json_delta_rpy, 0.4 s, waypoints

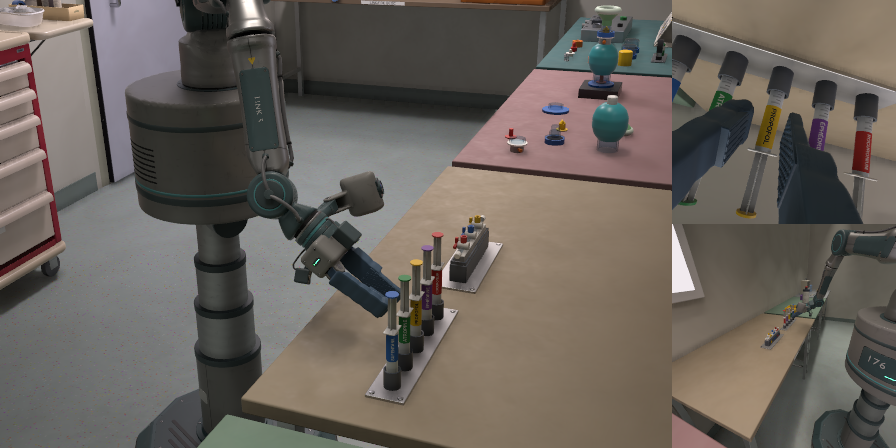R -82 -727 83, 42 -69 -59, 86 51 1, 28. Base. Camera -852 -1639 720, 54 74 -39, 80 -60 -3

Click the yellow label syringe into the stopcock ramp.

{"arm": {"position": {"x": 19.6, "y": -39.3, "z": -22.5}, "rotation": {"roll": -0.2, "pitch": -0.5, "yaw": 0.0}}, "base": {"forward": 0.2, "left": 0.2, "turn_left": 0.0}}
